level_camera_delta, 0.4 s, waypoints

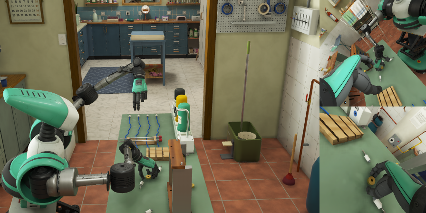R -68 969 1480, 0 100 0, 96 1 29, 38, tips 15 22 124, 23 75 125, 6 74 125, -10 40 66, -21 39 59. L -125 641 1651, 0 100 0, -4 0 100, 70, tips 15 -4 125, 24 -89 125, 7 -89 125, -10 -40 66, -22 -39 60. Base. Camera 984, 0 37 93, 100 1 0

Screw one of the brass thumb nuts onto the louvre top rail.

R501500500500500500497t500501500i500497501m500497500r500500501l500500501 L500500500500500500501t500501500i500500500m500499500r500500500l500500500 B500500500
